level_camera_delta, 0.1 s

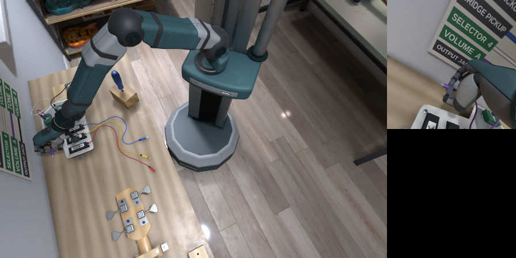R -536 848 293, -19 95 -25, -92 -26 -28, 1, tips 18 33 107, 20 53 109, 7 45 63. Base. Camera 1712, 3 90 43, 100 -3 0

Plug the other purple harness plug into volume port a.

R498489519511491510499t499507495i502488492m500499500 B500500500
